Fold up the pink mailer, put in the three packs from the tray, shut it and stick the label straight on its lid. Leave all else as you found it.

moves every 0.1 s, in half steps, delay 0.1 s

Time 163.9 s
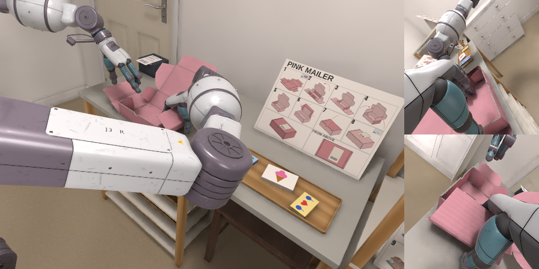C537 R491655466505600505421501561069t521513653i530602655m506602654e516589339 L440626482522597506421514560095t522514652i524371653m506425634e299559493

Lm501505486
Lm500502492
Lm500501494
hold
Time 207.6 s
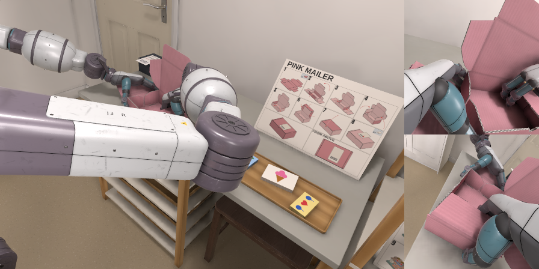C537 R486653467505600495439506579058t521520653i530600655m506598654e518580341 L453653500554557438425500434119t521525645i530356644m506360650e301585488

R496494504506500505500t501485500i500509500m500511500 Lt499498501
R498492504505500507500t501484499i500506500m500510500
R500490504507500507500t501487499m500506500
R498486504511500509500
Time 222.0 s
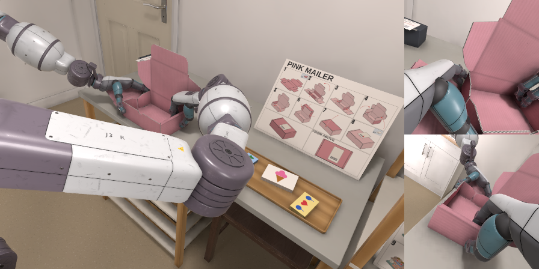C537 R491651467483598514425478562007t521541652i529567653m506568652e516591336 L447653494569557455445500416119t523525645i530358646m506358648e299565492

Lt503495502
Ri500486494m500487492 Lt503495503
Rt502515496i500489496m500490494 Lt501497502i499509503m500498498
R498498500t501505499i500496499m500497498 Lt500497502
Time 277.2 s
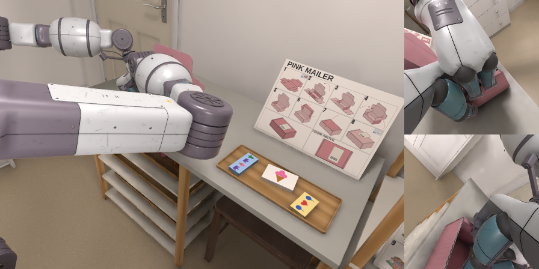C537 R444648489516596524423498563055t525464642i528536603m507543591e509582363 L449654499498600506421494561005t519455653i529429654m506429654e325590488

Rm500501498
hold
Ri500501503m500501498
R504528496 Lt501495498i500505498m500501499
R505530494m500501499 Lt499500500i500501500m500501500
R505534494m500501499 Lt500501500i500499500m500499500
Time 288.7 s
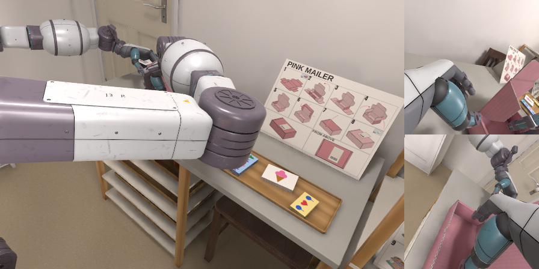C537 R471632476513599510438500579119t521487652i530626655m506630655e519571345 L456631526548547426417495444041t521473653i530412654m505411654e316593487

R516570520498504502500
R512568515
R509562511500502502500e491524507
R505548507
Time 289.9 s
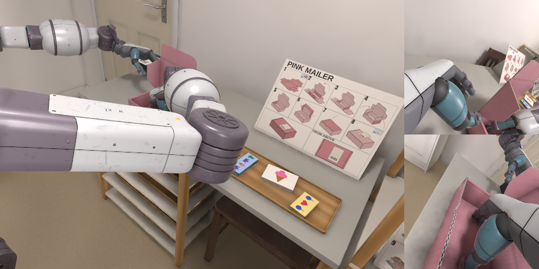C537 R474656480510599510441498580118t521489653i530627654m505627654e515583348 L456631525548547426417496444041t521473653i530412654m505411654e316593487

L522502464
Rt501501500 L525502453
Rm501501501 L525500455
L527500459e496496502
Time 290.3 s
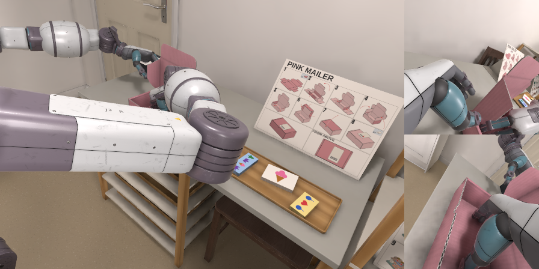C537 R474656480510599510441498580118t521488652i530627655m506627654e515583348 L459631519548547426417495444041t521473653i530412654m505411654e315594486

Rt501502501 L532502461500500498500e504496502
L540502470e518498502
L547502479500500500500e530504499
L551502490e542504501
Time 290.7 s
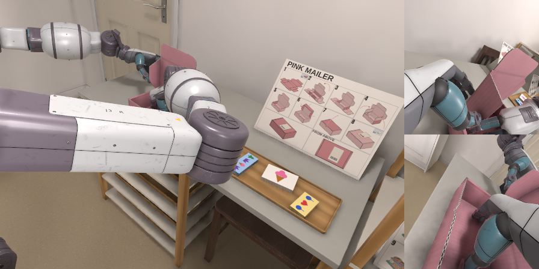C537 R474656480510599510441498580118t521488652i530627654m506627654e515583348 L465631511548547426417496444041t521473653i530412654m505411654e316594487

L555504498t501499500e548504501
Rt501502501 L553504510t501498500e554502500
L551504516e555502498
Rm500501501 L533502514e534500500
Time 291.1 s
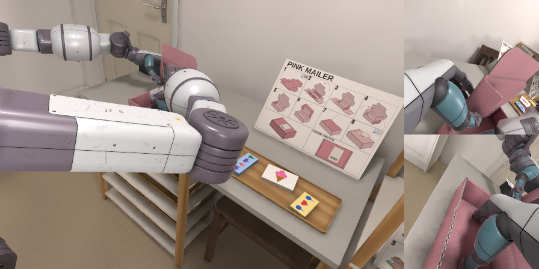C537 R474656480510599510441498581118t521489653i530627654m506627654e515583348 L475631510548547426417496444042t521475653i530412654m505411654e326595487

Lt501496499
hold
Lt500495499
hold
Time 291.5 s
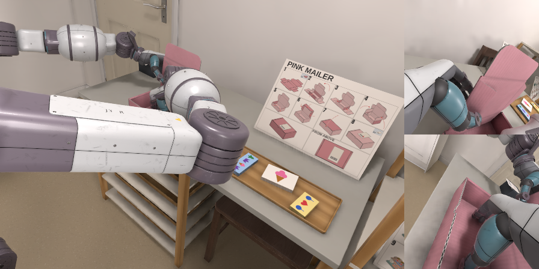C537 R474656480510599510441498580118t521489653i530627654m506627655e515583348 L479631511548547426417496444042t522474653i530412654m505411654e330595486

hold
Rt501503501
Lt500495500
hold
hold
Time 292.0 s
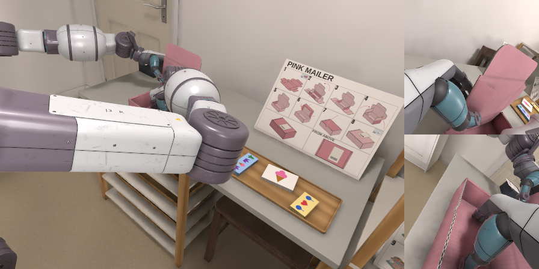C537 R474656480510599510441498580118t521489653i530627654m506627655e515583348 L479631511548547426417496444041t521473653i530412654m505411654e330595487

Ri501500500
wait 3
Ri500499500
hold
hold
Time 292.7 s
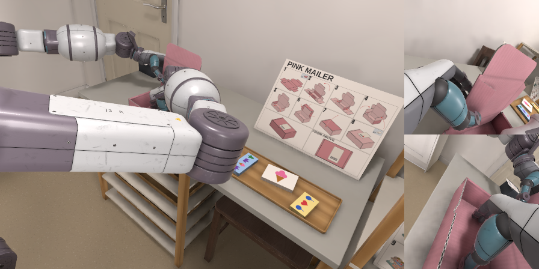C537 R474656480510599510441498580118t521489653i530627654m506627655e515583348 L479631511548547426417496444040t521472653i530412654m505411654e330595487

hold
Rt501502500
hold
Lt500497499
Rt501502501
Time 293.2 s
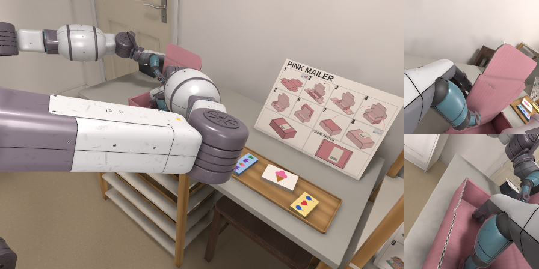C537 R474656480510599510441498580118t521489653i530627654m506627655e515583348 L479631511548547426417496444040t521472653i530412654m505411654e330595487

hold
hold
Rt501502500
Rm501502500
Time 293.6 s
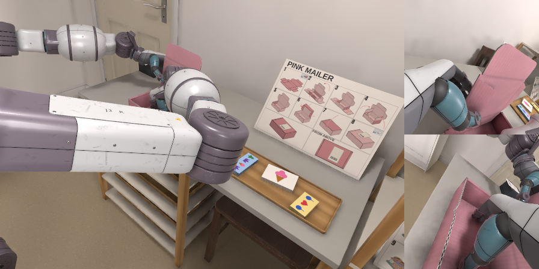C537 R474656481510599510441498580117t521489653i530627654m506627655e515583348 L479631511548547426417496444040t521473653i530412654m505411654e330595487

hold
hold
hold
Ri499499501
Rt501504501
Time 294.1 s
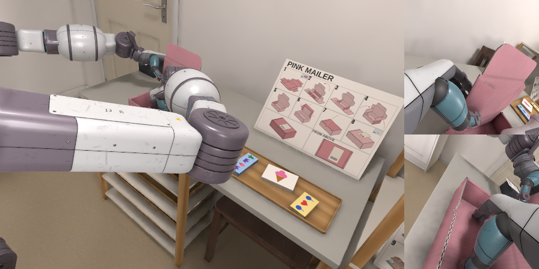C537 R474656480510599510441498581118t522489652i530627654m506627654e515583348 L479631511548547426417496444041t521473653i530412654m505411654e330595487

Rt501505501m500501501
L500504504
Rt501505501m500501501 L481502508
L460502512
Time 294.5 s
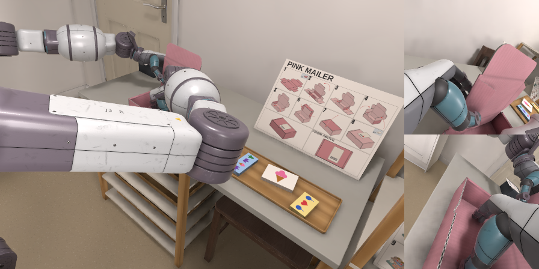C537 R474656480510599510441498580117t522490652i530627654m506628654e515583348 L479631511548547426417496444040t521472653i530412654m505411654e330595486

L444502518t500498500
L439504523
L438502531e456492499
L437502539t500501500e462490500
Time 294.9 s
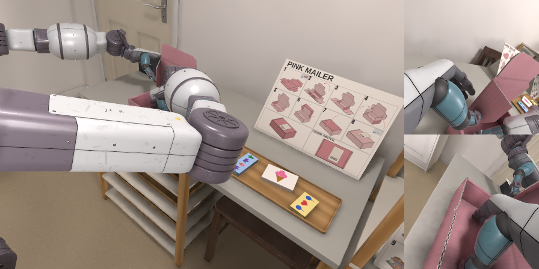C537 R474656480510599510441498580116t522490652i529627654m506627655e515583348 L467631515549547426418496443038t522470653i530412654m505411654e322595486

L436502551t500502500e470492501
Ri501499501 L439506560e480498500
L447502561t500502500e488496501
L458502552e494496501
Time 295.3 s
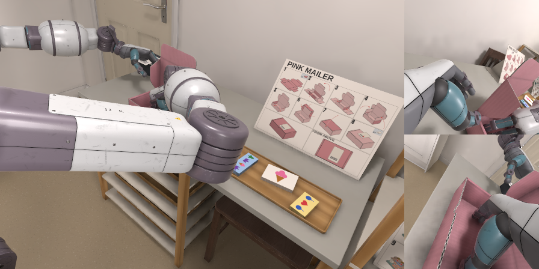C537 R474656480510599510441498580116t522490652i530627655m506627655e515583348 L454631525548547426418496443040t521472653i530412654m505411654e315593487

L476502532e498496500
hold
L502502502
Ri500501500
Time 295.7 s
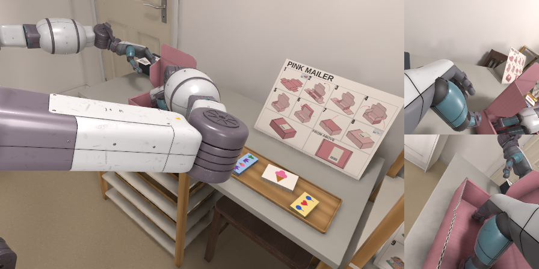C537 R474656481510599510441498580116t522491652i530626655m506627655e515583348 L450631531548547426417496444041t521473653i530412654m505411654e314593487

hold
hold
L502504504
L501506506
hold
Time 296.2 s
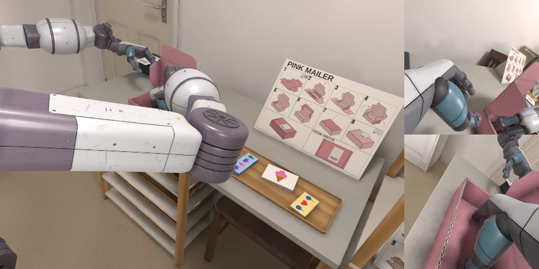C537 R474656480510599510441498580116t522491652i530627654m506627655e515583348 L450631530548547426417496444041t521473653i530412654m505411654e314593487

hold
L502502502
hold
R500506500t500508502i500498500m500498500 Lt500503500i500496500m500496500
R500476500t500510501i500494500m500494500 Lt500507500i500493500m500493500
R500442500t500512501i500491500m500490500 L496500498504500498500t500510500i500490500m500490500
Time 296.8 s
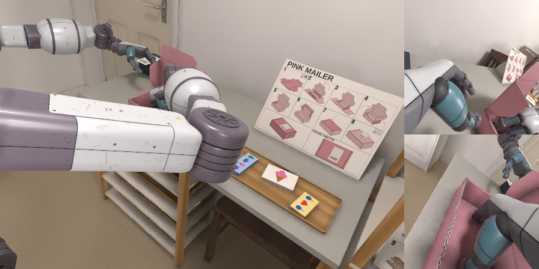C537 R474655480510599509441499580112t522494653i530626655m506627655e515583348 L450631531548547426417496444044t521474653i530409654m505409654e315593487

R502410500t500510500i500490500m500489500e514450502 L481492486515504494500t500511500i500489500m500489500
R501400494t499510500i500490500m500489500e517446496 L467486474525506491500t500511500i500489500m500489500
R500402480500498500500t500510500i500490500m500489500e518450484 L455484469532508487500t500511500i500489500m501489500
R505418458500494502500t500510500i500490500m500489500 L453488467536510486500t500511500i500490500m501489500
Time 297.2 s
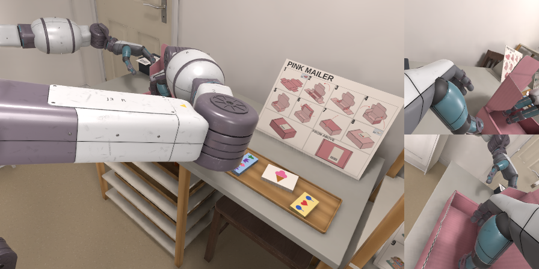C537 R475638480511599508441500580084t521508654i530612655m506613655e517575348 L446630528549554431416507446071t521488653i530396654m505396654e309593486

R518444430504494504500t500509500i500489500m500489500 L453486467536510486500t500511500i500490500m500489500
R534470409505496509500t500508500i500489500m500489500 L456488465536510488500t500511500i500489500m500490500
R559488406507504513500t500508500i500489500m500489500e525502380 L458486465536512488500t500512500i500490500m500490500
R574494412508510517500t500508500i500489500m500489500e518506377 L464488466536514488500t500511500i500493501m500489500
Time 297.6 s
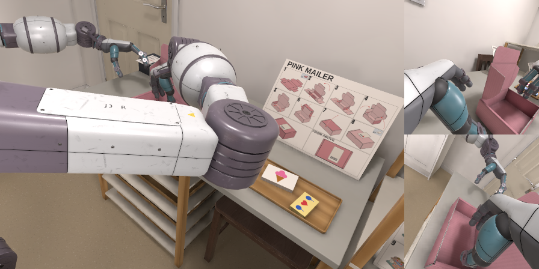C537 R479627465507599512438495578059t521519654i530598655m506599655e522570334 L436628522550566444414528457099t521502653i530382655m506382654e294593482

R582500419510514519500t500507500i500495500m500495500e512508377 L470492466533516492500
R583500425510518521500t500502500i500495500m500496500e505510384 L479494468533520494500i500496500m500496500e474490495
R580500436509522525500t500501499i500498500e499510397 L487494468532522498500e488488501
R572500452509522527500t501512497i500490498m500494498 L497494470532524500500
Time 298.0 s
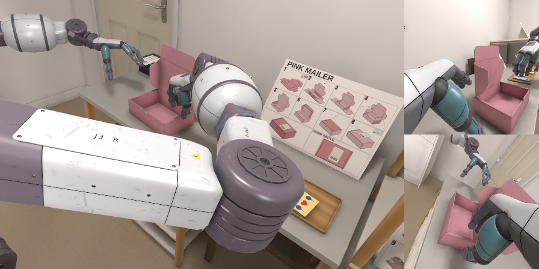C537 R493626451497598518447483583045t521526654i530591655m506591655e525571309 L431626516549574454413541473116t521511653i530375655m506373655e285592480

R560502470507524529500t500501500i500499500m500499500 L506498468530526503500
R548502485507524529500 L509502469530526505500
R543502497507524529500t499495501 L513500471529526507500
R538502500507524529500i500502500 L513500471529526507500
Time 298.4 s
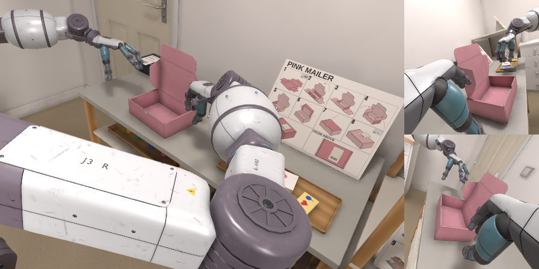C537 R506626444479594527469468589040t521528653i530587655m506588654e523574295 L431626509540585466410543502116t521511653i530375655m506373655e286591481

R536502502507526529500 L513498469529526507500
R534502500505526529500 L512500467529526507500
R534502500505524529500 L514500467529526507500
R532502504507524529500 L518500468529526507500e527482515
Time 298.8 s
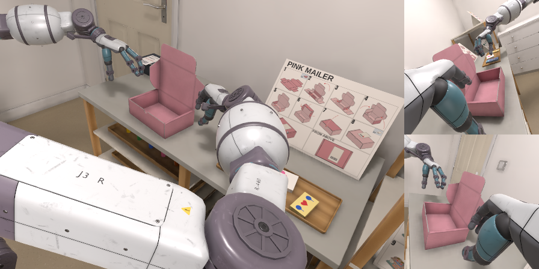C537 R513625444466587535493460591041t521527653i530589654m506589655e522578291 L433626504530593479410535527116t521511653i530375655m506373655e290589483

R532504506507524529500 L525502460529526509500
R533504510505524531500e495512493 L539502454529524509500
R534504516501522530500e497510506 L561504440527520513500
R534506524496520532500e500512520 L580506434523516515500
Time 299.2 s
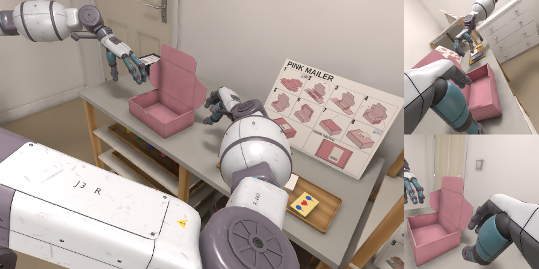C537 R519625446454577545517458589041t521527653i530589654m506589655e520582288 L439627496522597495415522549116t521511653i530375655m506373655e297586486

R532508534494518532500e501512530 L592508430520510516500
R534510542492518533500e503508543 L596514434518508516500
R531510550488514533500 L593524444517506514500
R530512554486512533500 L578544464511502509500
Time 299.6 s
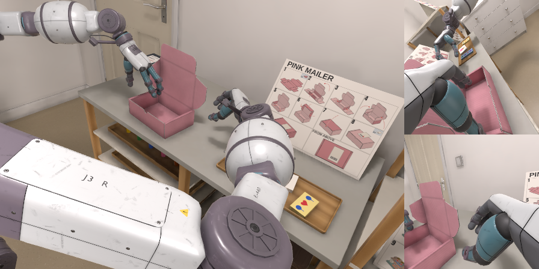C537 R525626453443566548537469588041t521527653i530589654m506589655e520584294 L457629482511599508418504557116t521511653i530375655m506373655e318584490

R530510558484510532500 L557566492506500505500
R528512557484510532500 L536580516502498500500
R526510559484510532500e500498574 L525586525500496498500e524534487
R517512560487510531500e498496574 L522580523500496498500e517530488
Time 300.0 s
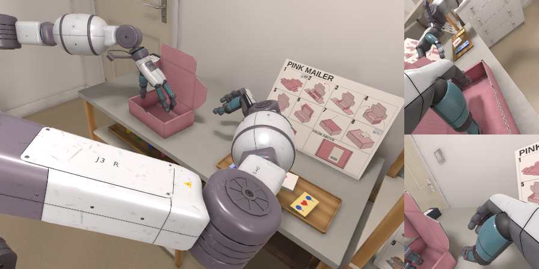C537 R531628465430556545547489587041t521527653i530589654m506589655e521586309 L468643482507599511418499557116t521511653i530375655m506373655e333589489

R499510562489510525500 L512566515e511526489
R475512560492506517500 L505554507e505524491
R454508551495504508500 L500544504e501518492
R453502539 L498534502
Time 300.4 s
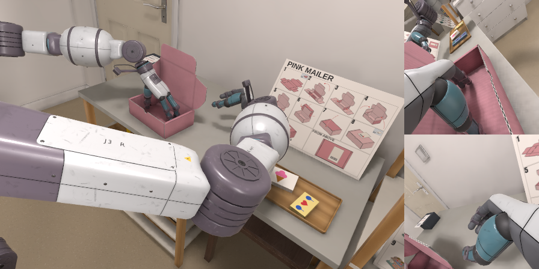C537 R529630478423546545552504585041t521527653i530589654m506589655e520586324 L471656484507599511417499556116t521511653i530375655m506373655e336594486

R472500519 L498520500
Li500498499
hold
Lt502500500i501497499
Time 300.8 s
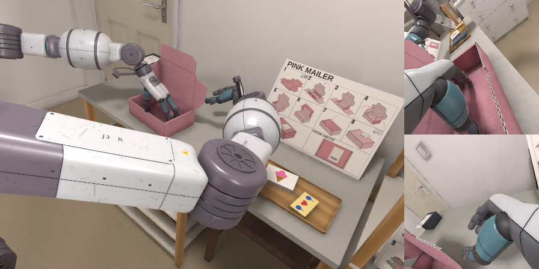C537 R524630481424547545553504585041t521527653i530589654m506589655e520586327 L471657484509599511417501556116t520511653i529375655m506373654e336596485

hold
Li501495498
R502504504
R504504504 Li501495498m500499501
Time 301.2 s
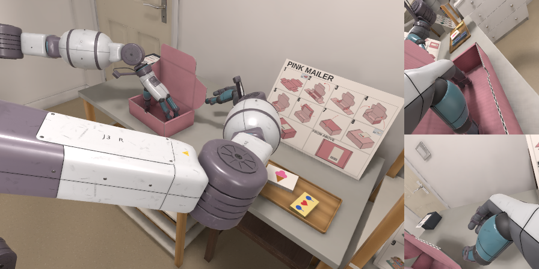C537 R524630481424547545553504585041t521527653i530589654m506589655e520586327 L471657484509599511417501556117t521512652i530375655m506373654e336596485

hold
Lt502499501i501494498
Li501493497
R500502500 Lt503499500
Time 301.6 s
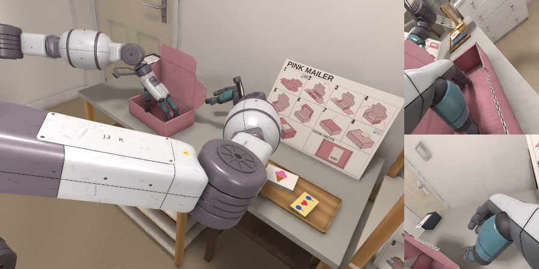C537 R524630481424547545553504585041t521527653i530589654m506589655e519586327 L471657484509599511417502556117t521511653i530375655m506373655e335596485

R491502491500498500500 L500520502t503499500i501493496m500498500
R478500477 L500522502i501492496
R469500468500498500500 Li500493496
R468500466 Li500499500
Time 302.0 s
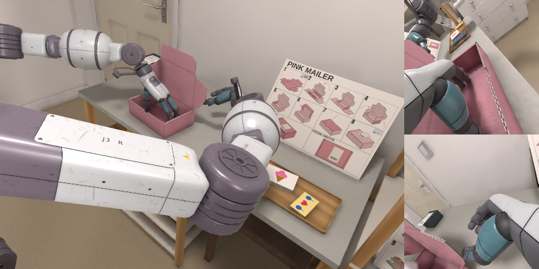C537 R521630478424547545552503585041t521527653i530589654m506589655e520586324 L471657484509599511417501556119t521512652i531368652m506373654e336596485

R463500470 Lt502497500i499505503m500498501
R459500473e506490462 Lt503496500
R453500485t500496501e505488476 Lt503495501i500505502
R452500499t501494501e505486492 Lt503493502i500503501m499498501
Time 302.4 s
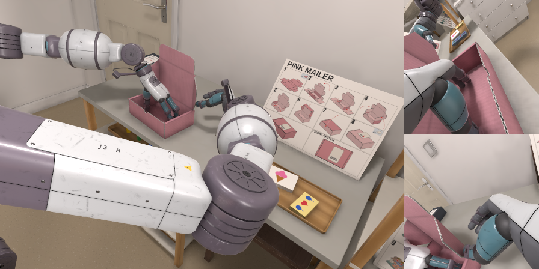C537 R513630472424547545552503585037t521531652i530589654m506589655e521584315 L471657484509599512417501556119t521512651i530371654m506373654e335596485

R452502513t501494501e503490506 L500522500t503493502i500503501
R455504525t501494501e502494518 Lm499498501
R464504538t502495501e498496532
R475504547e495500542 Li500503501
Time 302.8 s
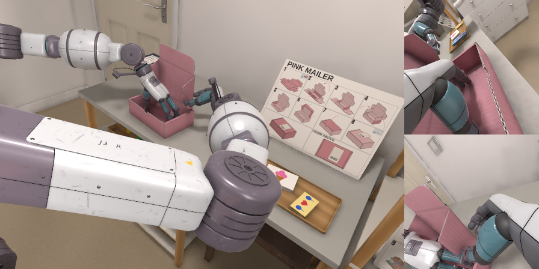C537 R503629474424547544552503586042t520526653i530589654m506589655e522582316 L471657484509599512417501556119t521512652i530372654m506373654e335596486

R486502553t501499500e495500548
R494504554t502501500e492504549 Lt503494501m499498501
R504504555e490506551 L500522500500498504500t502495501
R510504553t502503500e488508551
